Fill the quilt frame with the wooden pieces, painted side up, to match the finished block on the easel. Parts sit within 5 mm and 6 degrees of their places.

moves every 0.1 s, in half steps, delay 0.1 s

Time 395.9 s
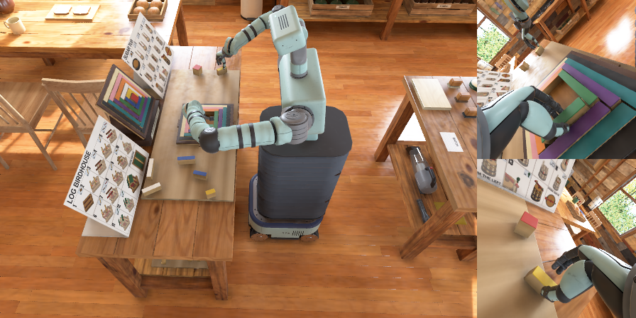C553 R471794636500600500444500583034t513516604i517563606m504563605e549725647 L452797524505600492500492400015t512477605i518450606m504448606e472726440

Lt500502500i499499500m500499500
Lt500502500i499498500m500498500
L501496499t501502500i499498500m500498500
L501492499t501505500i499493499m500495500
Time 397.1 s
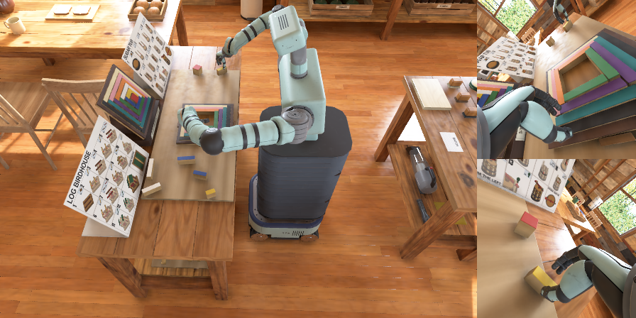C553 R471794636500600500444500583034t513516604i517563606m504563605e549725647 L437791507504600494541493409035t513485605i518438605m503437605e475716431

L421496409500432506500e509472487
L418498409502430507500e507480493
L419498408502430507500e503492497
L419496408500432506500
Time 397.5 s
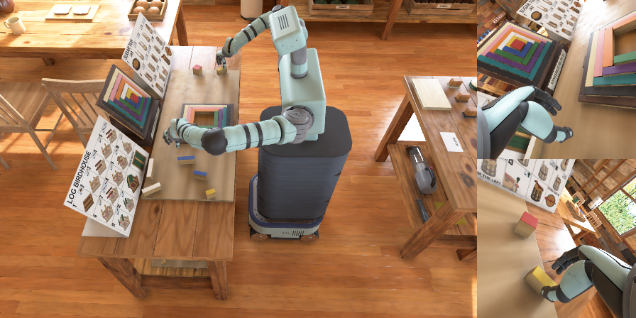C553 R471794636500600500444500583034t513516604i517563606m504563605e549725647 L419791487503600497582496443035t513484605i518438605m503437605e478710426

L419498408500432506500
L422506410500432506500
L437516426500444506500
L457524450500462503500
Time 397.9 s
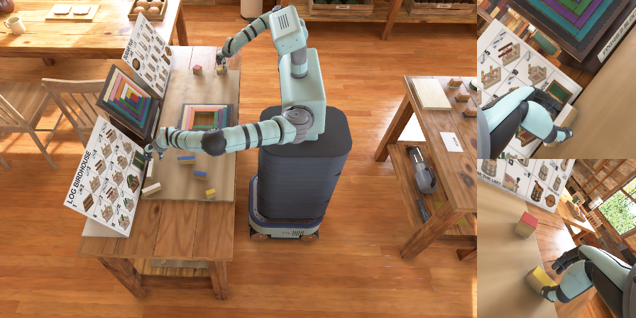C553 R471794636500600500444500583034t513516604i517563606m504563605e549725647 L401792468501600500599499489034t513484605i518438605m503437605e477712426

L479516473499480501500
hold
hold
L503498500
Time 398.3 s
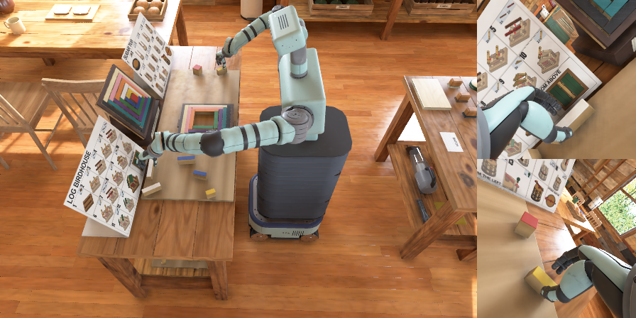C553 R471794636500600500444500583034t513516604i517563606m504563605e549725647 L396795463500600500600500502034t513484605i518438605m503437605e476716429

L503502500t500495500i500503500m500503500
L503518500t500493500i500505500m500505500
L503530500501500501500m500506500
L503522500t500494500i500505500m500506500
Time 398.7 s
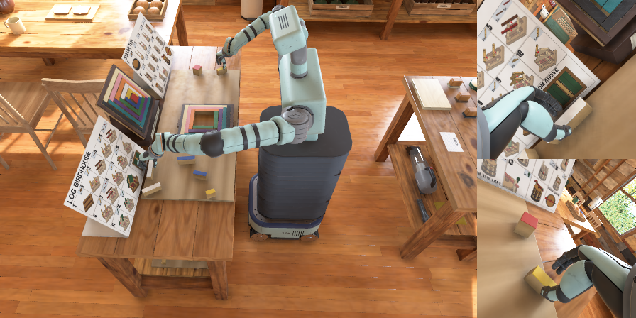C553 R471794636500600500444500583034t513516604i517563606m504563605e549725647 L396798464500600500600500502027t513480605i518441605m503441606e476717429

Lt499495500i500505500m500506500
Lt499495500i500505500m500506500
Lt500494500i500505500m500506500
Lt500499499m500500499
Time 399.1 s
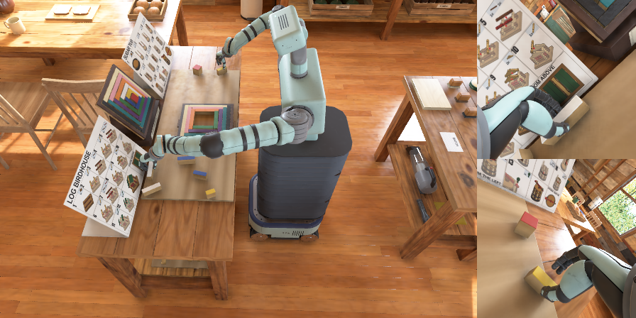C553 R471794636500600500444500583034t513516604i517563606m504563605e549725647 L396800464500600500600500502017t513476605i518446605m503446606e475719430

Lt501491497i500504498m501503498
Lt501484495i499507497m501505497
Lt502479493i499510496m501507497
Lt502481494
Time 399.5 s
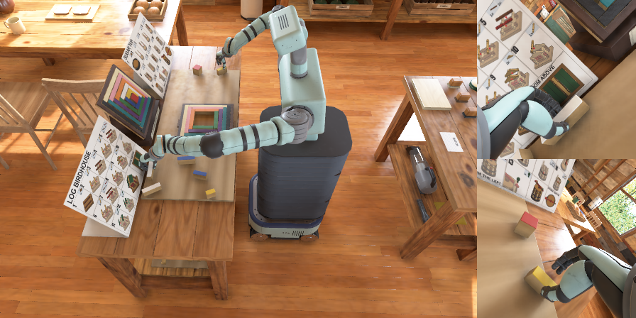C553 R471794636500600500444500583034t513516604i517563606m504563605e549725647 L396800464500600500600500502015t513474605i518447605m504447605e475719430

hold
L501494499t501482494
L503490500
L507478504
